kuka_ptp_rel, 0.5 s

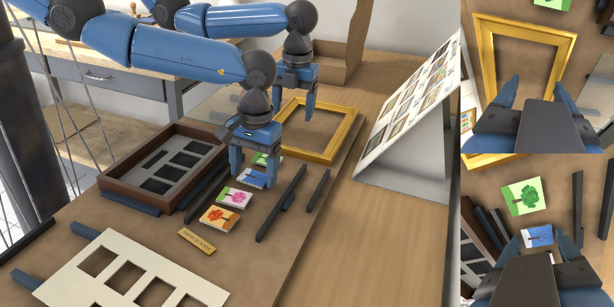R joints -24 47 31 0 -78 -62, 620 29 41, 0 0 -100, 100 -6 0, 73. L joints 5 31 66 0 -98 -95, 618 259 80, 0 0 -100, -100 1 0, 73. Torso joints 784. Base. Camera 885 -563 515, -40 74 -55, 88 47 -2

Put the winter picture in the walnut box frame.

R: PTP_REL {A1 0.01, A2 0.23, A3 -0.52, A4 0.00, A5 0.26, A6 -0.50}
R: GRIP(54.0)
